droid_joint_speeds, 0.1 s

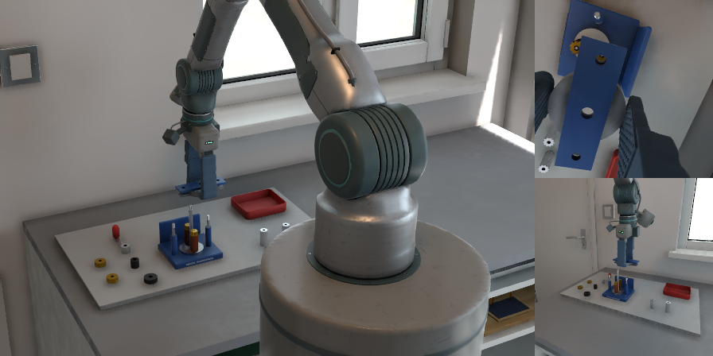R joints -1 51 94 1 28 90, 651 10 167, 12 1 -99, 99 0 12, 57. Torso joints 370. Base. Camera -915 680 977, 80 -43 -43, -47 -88 1

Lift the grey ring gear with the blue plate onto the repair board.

[0.26, 0.31, -0.31, 0.07, 0.01, -0.31, 0.48, 0.000, 0.000, 0.000, 0.00]
